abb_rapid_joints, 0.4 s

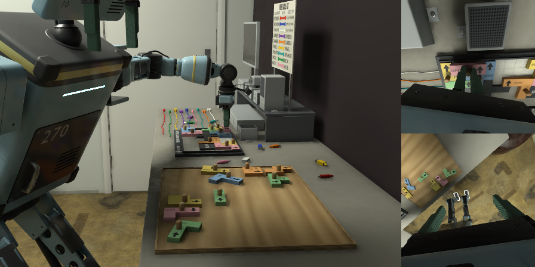R joints 13 145 47 97 144 -96 42, 411 -232 414, 0 0 -100, 0 -100 0, 110. L joints 120 100 -96 74 91 -84 -16, 303 748 55, 0 0 -100, 17 -99 0, 12. Torso joints 365. Base. Camera 832 -895 444, -35 90 -24, 93 36 0
T_ROB_R: MoveAbsJ [13.1,145.4,47.4,96.7,144.1,-96.2,42.2], vmax, fine, tool0;
T_ROB_R: g_MoveTo 110.0;
T_ROB_L: MoveAbsJ [119.8,100.2,-95.7,74.0,91.4,-84.3,-16.4], vmax, fine, tool0;
T_ROB_L: g_MoveTo 11.5;
Set_torso [365.3];
Set_base [0.0,0.0,0.0];

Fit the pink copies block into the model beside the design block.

T_ROB_L: MoveAbsJ [118.7,99.9,-97.3,73.8,92.4,-81.7,-16.4], vmax, fine, tool0;
T_ROB_L: g_MoveTo 0.0;
Set_base [0.1,-0.1,0.0];
